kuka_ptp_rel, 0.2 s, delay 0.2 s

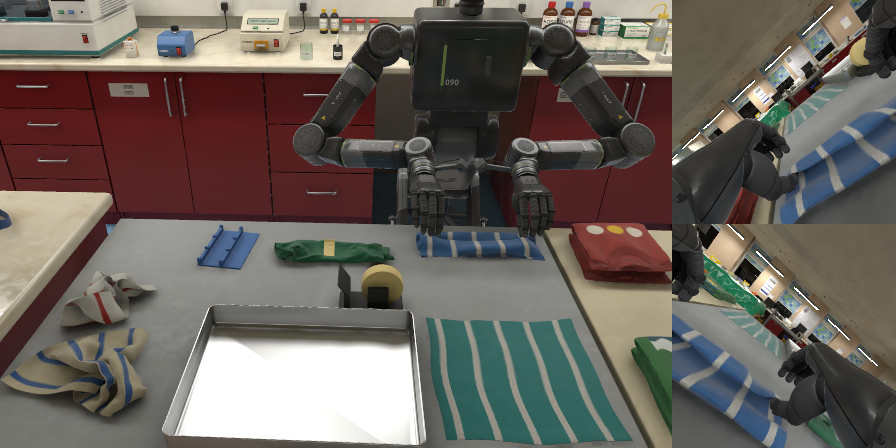R joints 30 37 -62 122 -26 -70 71, 479 -109 846, 57 0 -82, 82 7 57, 32, tips 15 23 124, 21 70 126, 4 70 125, -12 71 122, -28 73 109. L joints 42 38 -76 121 -24 -77 81, 477 97 846, 57 1 -82, -82 5 -57, 32, tips 15 -24 125, 21 -70 125, 4 -70 126, -12 -71 122, -28 -73 109. Torso joints 277. Base. Camera 1604 -273 1520, -86 -5 -51, -5 100 0

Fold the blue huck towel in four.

R: PTP_REL {A1 4.41, A2 -0.71, A3 1.51, A4 -0.67, A5 11.56, A6 -4.39, A7 -3.32}
R: GRIP(40.6)
R: SET_thumb({thumb_x -0.1, thumb_y -2.4, thumb_z 0.0})
R: SET_index({index_x 0.0, index_y 2.7, index_z 0.0})
R: SET_middle({middle_x 0.0, middle_y 1.0, middle_z 0.0})
R: SET_ring({ring_x 0.0, ring_y 1.0, ring_z 0.0})
R: SET_little({little_x 0.5, little_y 1.2, little_z 0.0})
L: PTP_REL {A1 3.32, A2 -0.86, A3 2.77, A4 -0.68, A5 11.85, A6 -2.66, A7 -3.99}
L: GRIP(40.0)
L: SET_thumb({thumb_x -0.1, thumb_y 1.3, thumb_z 0.0})
L: SET_index({index_x 0.0, index_y -2.2, index_z 0.0})
L: SET_middle({middle_x 0.0, middle_y -1.0, middle_z 0.0})
L: SET_ring({ring_x 0.0, ring_y -1.4, ring_z 0.0})
L: SET_little({little_x 0.0, little_y -2.0, little_z 0.0})
